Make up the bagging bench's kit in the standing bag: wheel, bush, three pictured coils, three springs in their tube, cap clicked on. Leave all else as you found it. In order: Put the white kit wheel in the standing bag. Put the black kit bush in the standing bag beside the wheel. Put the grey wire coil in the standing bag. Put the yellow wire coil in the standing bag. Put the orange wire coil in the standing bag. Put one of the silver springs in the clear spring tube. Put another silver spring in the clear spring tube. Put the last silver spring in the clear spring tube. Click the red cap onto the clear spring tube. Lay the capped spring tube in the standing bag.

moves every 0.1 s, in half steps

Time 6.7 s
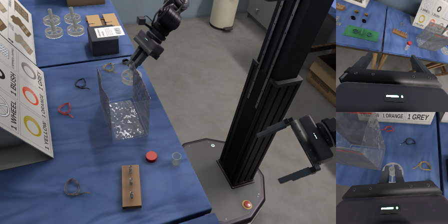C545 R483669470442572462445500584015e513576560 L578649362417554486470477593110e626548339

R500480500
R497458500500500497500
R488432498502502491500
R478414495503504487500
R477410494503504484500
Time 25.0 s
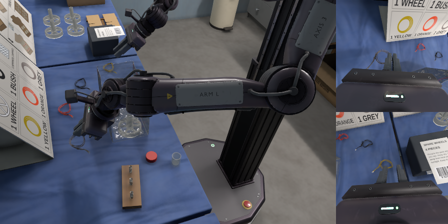C545 R466678504429568482476500597026e508568561 L456661387444581516496478597003e571596365

L528452573509528479500
L535450581501518477500
L539450584492506475500
L539456579485494474500e454502543
L536462569481484479500
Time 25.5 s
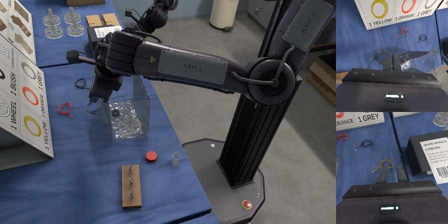C545 R466678504429568482476500597026e508568561 L465648408464591520503479598003e561595370

L527472549484484484500
L520480529489488488500
L516484521492490491500e465486518
L511482527494490495500e452458483
L514482527492490494500e435418454
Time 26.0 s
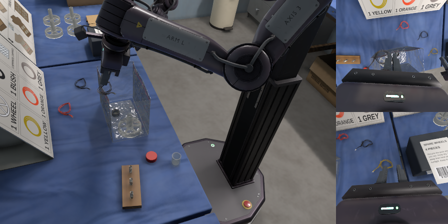C545 R466679504429568482476500597026e508568561 L470643417472596507490490599003e551591375

L527488527490488487500e419390459
L536490535490484484500e412380487
L531510528490486487500e436416509
L520536517495492491500e468464517
L511566509e489496517
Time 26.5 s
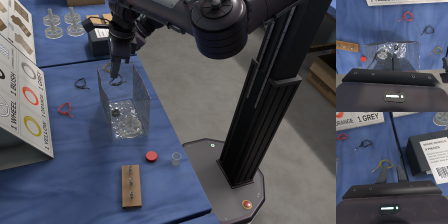C545 R466679505429568482476500597026e508568561 L476645426483598495478501597003e534568371

L506590502e502518517
L504602498
L503604500e515546526
L502598501
L503588500500498503518
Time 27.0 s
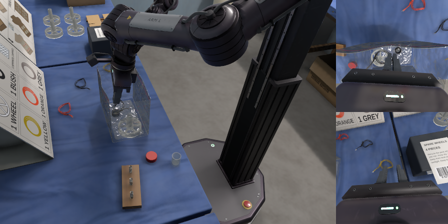C545 R466678504429568482476500597026e508568561 L476672426484599496478501597003e536577377

L503564500
L503542500500500500500
L503520500
hold
hold
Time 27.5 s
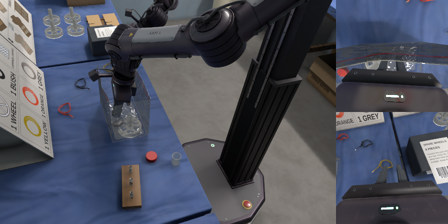C545 R466679504429568482476500597026e508568561 L476683426483599495477501597021e537580381

hold
hold
R493510496 L503482500
R481524492 L503460500
R473534488 L501432498
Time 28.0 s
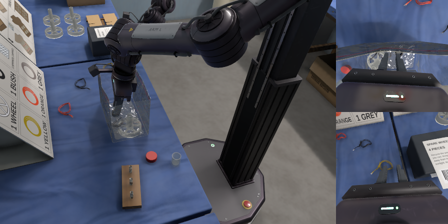C545 R463682503429568482476500597026e508570559 L476677426483599496477501597021e537579380

R469536487500502500474 L501410498
R475530490 L504400498
R484520494 L504398498500500500507
R496508499 L503404497
R500500500 L506418492499500502500e483450480
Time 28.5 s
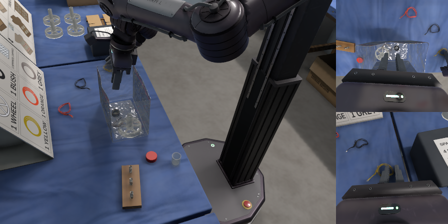C545 R457689502429568483477500597008e506575554 L476651425482598496477500597021e535571372

L516444472499500507500e498450459
L525468448497500513500e525470438
L534488424496500520500
L538498410495500525500
L544502406494500526500
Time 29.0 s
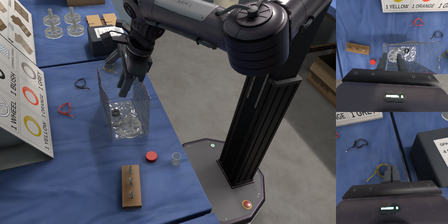C545 R457689502429568483477500597003e506575554 L484645407466594492477500597028e545563354

L544504412496500527500
L540522424496500527500
L532540433495500525500
L528552440494500523500e567488469
L526560446494498523500
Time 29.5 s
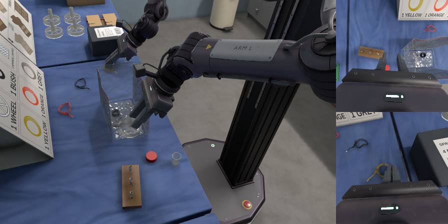C545 R457689502429568483477500597003e506575554 L494654388445582487477500597028e570561338

R501494498 L526562446494498526500
R503478500 L527566445494500526500
R502462501 L525560448492500525500e515530507
R503458500 L519544461495502519500e515536510
R501466498 L512526476497502513500
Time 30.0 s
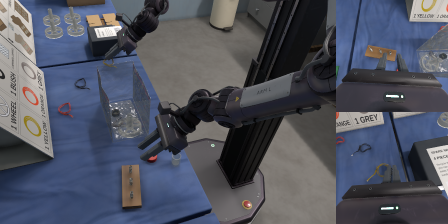C545 R457682502429568483477500597003e506570558 L499669375431570483476500597028e577566338

R500482500 L506510489
R500494500
L499500502
hold
R503492497
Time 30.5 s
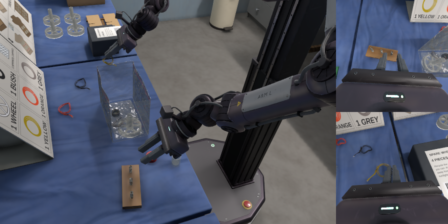C545 R457680502429568483477500597003e507569559 L500670374429568483476500597028e577567338

R503476490501498498500
R506460474499496494500
R512450445499494486500
R516440425499492479500e486462507
R515430419499490476500
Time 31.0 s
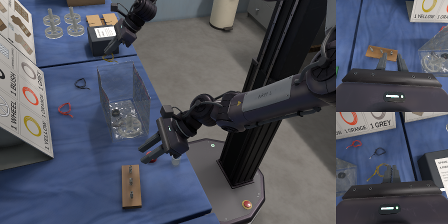C545 R460667488439576479472504596003e505562562 L500670374429568483476500597028e577567338

R517424420499490479500
R518422424499490479500
R518424424501490480500
R521434418502492481500
R523446410504492483500
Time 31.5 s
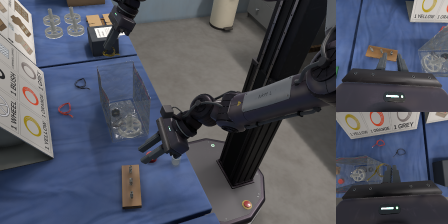C545 R464649468454585475465509593003e500557558 L500670374429568483476500597028e577567338

R525460401504490483500e442510410
R527474398507490482500
R528488396508490481500
R530494398508490481500
R529488399508492484500
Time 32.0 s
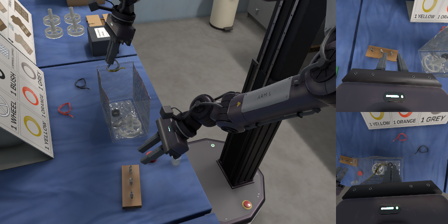C545 R471642437474594477457510590003e486561530 L500670374429568483476500597028e577567338

R526490412507492485500
R519508436505494488500
R512534463502496494500
R506568487
R502592501
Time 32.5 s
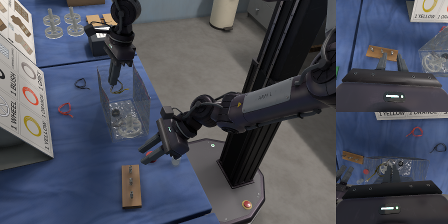C545 R475652424482596480455510589003e485566511 L500670374429568483476500597028e577567338

R501604506
R500604503
R500598503
R502584504500500500518
R502558504
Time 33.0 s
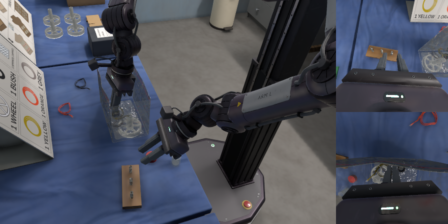C545 R475678424482596480455510589003e491576507 L500670374429568483476500597028e577567338

R502534504
R501512506499500502500
R500502503
hold
hold
R503498503
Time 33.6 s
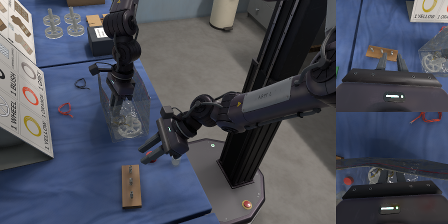C545 R474681424481596480455510589021e492578506 L500670374429568483476500597028e577567338

hold
R502492504
R500476503
R500454503e484476507
R500426503
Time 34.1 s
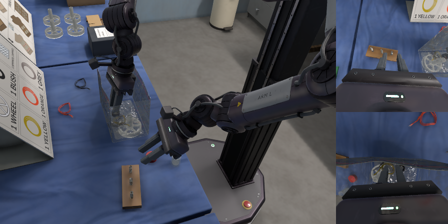C545 R475674425481596480455510589021e490576507 L500670374429568483476500597028e577567338

R500408503
R502398501
R502400501500500500505
R497410503
R487430510499498504500
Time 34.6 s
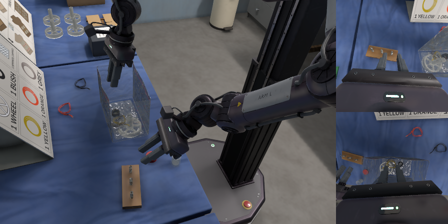C545 R474649425481596479454510588021e485566512 L500670374429568483476500597028e577567338

R465456520497496510500
R443480531493492515500
R423502543491490521500
R415520552490490525500
R423532558487488525500
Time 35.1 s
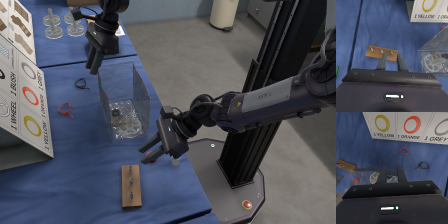C545 R455648435466589470446507584026e485562526 L500670374429568483477500597028e577567338

R433542559485484524500
R440552560484484523500
R447560555484484526500
R452570543481484529500
R458576525481486529500
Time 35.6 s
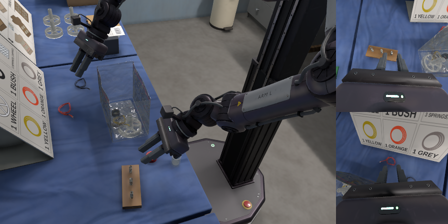C545 R439664449452574452433505574026e492566541 L500670374429568483476500597028e577567338

R465580502483488527500e513556459
R476574482485490524500
R489554475490494518500
R499532479494498511500
R502512488
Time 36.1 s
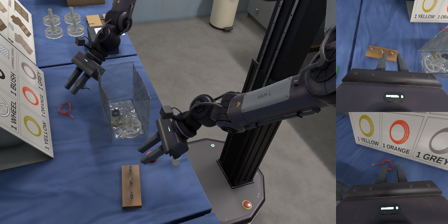C545 R434679445445560442428500569026e495579530 L500670374429568483476500597028e577567338

hold
R503498503500500500500
hold
hold
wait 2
R500500500
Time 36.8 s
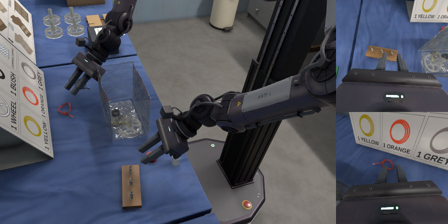C545 R434679445445560442428500569026e495579529 L500670374429568483476500597028e577567338

R499500502
hold
hold
R495508493
R486520486
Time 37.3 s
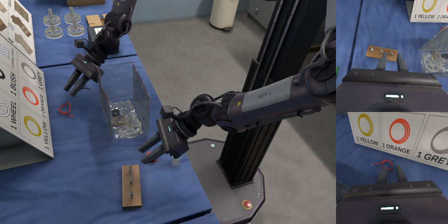C545 R433681443445560442428500569026e496580528 L500670374429568483476500597028e577567338

R479530478
R476534475500500500487
R482528478
R489518485
hold
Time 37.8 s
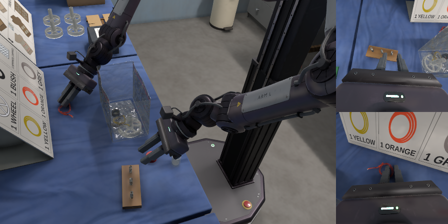C545 R428689438445560442428500569013e499587514 L500670374429568483476500597028e577567338

R500500503
hold
R502498501500500500487
hold
hold
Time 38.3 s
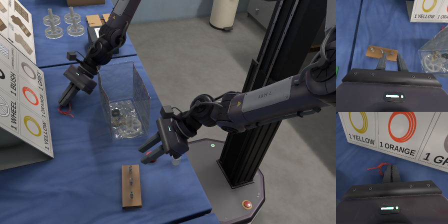C545 R427689438445560442428500569003e499588513 L500670374429568483476500597028e577567338

hold
R502494501
R502480501
R502464501
R502458504
R502462504
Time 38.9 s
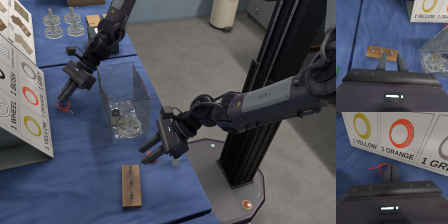C545 R427682438445560442428500569003e496583519 L500670374429568483476500597028e577567338

R502476501
hold
R503498500
hold
hold
hold
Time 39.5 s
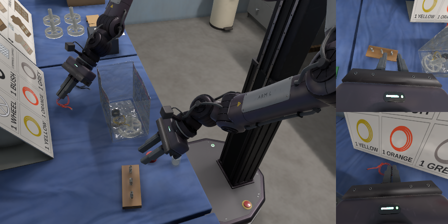C545 R428680438445560442428500569003e495581521 L500670374429568483476500597028e577567338

R502480504501500498500
R502462507504502495500
R507446514507506485500
R517436514512508476500
R533432504516510472500
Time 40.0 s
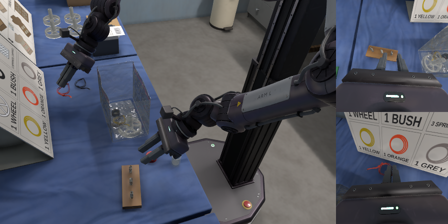C545 R430667440451571449432504573003e491572529 L500670374429568483476500597028e577567338

R554436488517512470500
R570442472517512473500e479464488
R579444464516512474500
R585446464516514472500
R588446469514514470500
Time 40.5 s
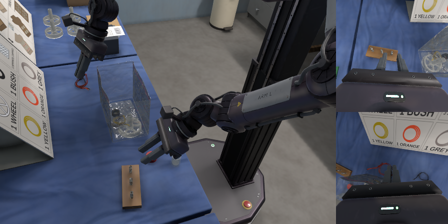C545 R450651432467588466443510581003e486563527 L500670374429568483476500597028e577567338

R590446473516512472500
R593450476516512472500
R592456477516510474500
R586466480515508476500
R564492485510506482500
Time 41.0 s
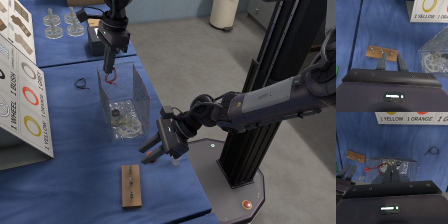C545 R473640425486597480453511587003e483561513 L500670374429568483476500597028e577567338

R543522492507504488500
R523558498
R507582501
R502596504
R502598504
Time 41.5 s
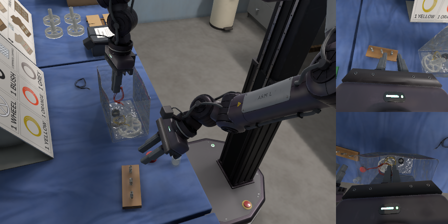C545 R477660425489598483454510588003e486569508 L500670374429568483476500597028e577567338

R503594503
R502582501499500502518
R502558501
R500534503
R502516504
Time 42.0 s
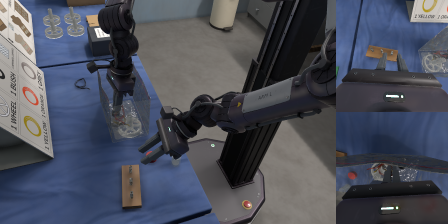C545 R477678425489598483454510588005e491576504 L500670374429568483476500597028e577567338

hold
hold
hold
hold
hold
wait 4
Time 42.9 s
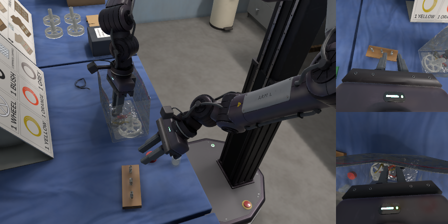C545 R477678425489598483454510588021e491576504 L500670374429568483476500597028e577567338

R500482503e494488498 L492510501
R500462503 L478524498
R500436503 L470534496
R502414504501500498539 L467538493500500500472
R500402503 L473530496
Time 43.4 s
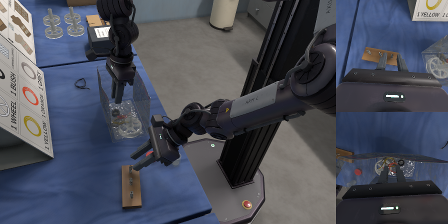C545 R477664425489598483454510588021e488571507 L493677372429568483476500597028e573571342

R500402503500500500500 L484520500
R501414508499500502500 L493510502
R502434517498502506500
R498462537497502513500
R494486560493502521500 L502496501
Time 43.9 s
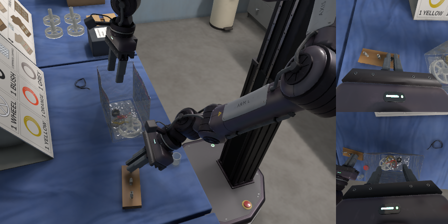C545 R476645429483597482455509589060e484563515 L491681372429568483476500597008e571573343

R492498576490504528500
R492498585489504532500
R494498586489504532500e526486604
R495498581489504532500e532478602
R495500571490504528500
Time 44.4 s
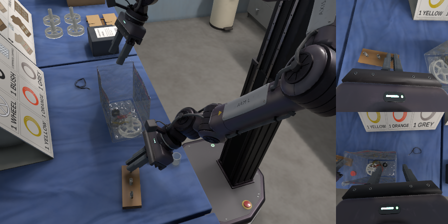C545 R474644450456586473456505590060e490560543 L491680372429568483477500597008e571573343

R497502560494502523500
R496502551492502522500
R495502550492502522500
R494502552492502522500
R496502551492502522500
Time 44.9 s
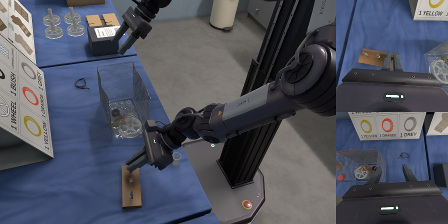C545 R473645466439573470457502590060e497554557 L491680372429568483476500597008e571573343

R496502546495500519500e515512513
R495502537494500516500e520522514
R498502522497502510500e512516507
R501500506
R501498498
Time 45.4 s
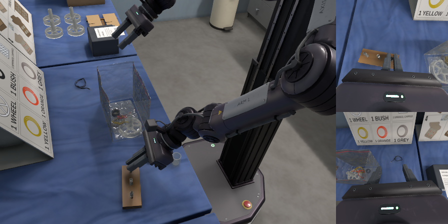C545 R472646474431565468458500591060e501557559 L491680372429568483476500597008e571573343

hold
hold
hold
L502498501
R504500498 L500500503
R504500498
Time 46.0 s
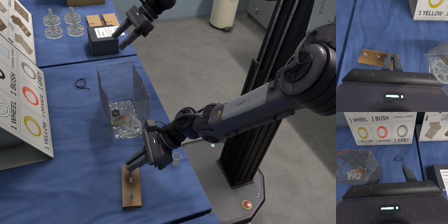C545 R472646474431565468458500591060e501558559 L491681372429568483476500597008e571573344

hold
hold
L502486501
L504474501
L515472504
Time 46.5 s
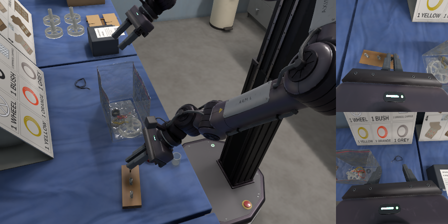C545 R472646474431565468458500591060e501558559 L491677372429568483476500597008e571572342

L529476509
L556482517
L578486525e540506492
L591486528e549510494
L592480530e553510495
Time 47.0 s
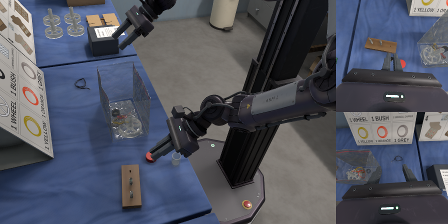C545 R472646474431565468458500591060e501558559 L507673378429568483476500597008e581571339

L593478532e550512500
L593480532e551514504
L589482530e545514506
L584482528e540514508
L565486522e538514508
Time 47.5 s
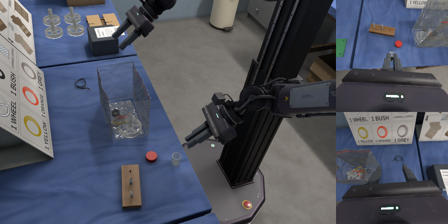C545 R472646474431565468458500591060e501558559 L533667386429568483477500597008e594574340

L543492514e525510508
L521496507
hold
L502500501
hold
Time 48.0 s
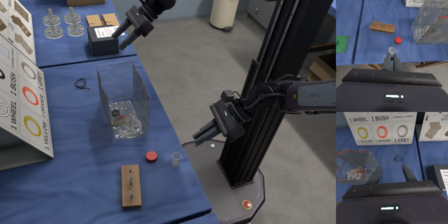C545 R472646474431565468458500591060e501558559 L537667387429568483476500597008e598575341

L499500502
R504498501 L486504499
L469508493
L451512488
L439516483
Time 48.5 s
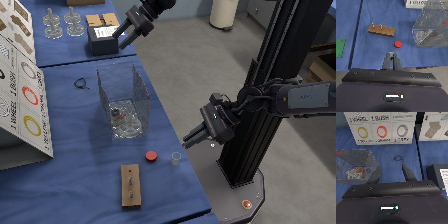C545 R472646474431565468458500591060e501558559 L528669385429568483476500597008e595575340

L453522487
L475524495
L493518499
L503514500
L506516499
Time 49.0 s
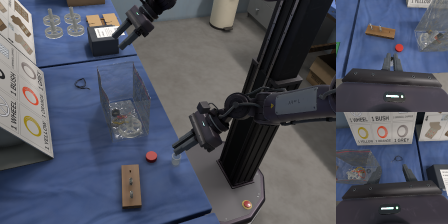C545 R472646474431565468458500591060e501558559 L523675384429568483476500597008e592577342

L503520497
L502522494
L504520493500500500512
L504512495
hold
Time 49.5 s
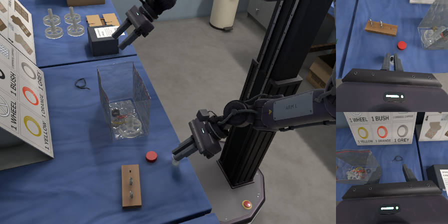C545 R472646474431565468458500591060e501558559 L523679382429568483476500597017e591579343

hold
hold
L502498501
hold
hold
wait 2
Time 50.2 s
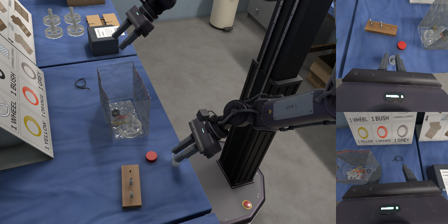C545 R472646474431565468458500591060e501558559 L523679382429568483476500597020e591579343

L498490496500500500508
L492482488
L477480468
L461482447
L450482432
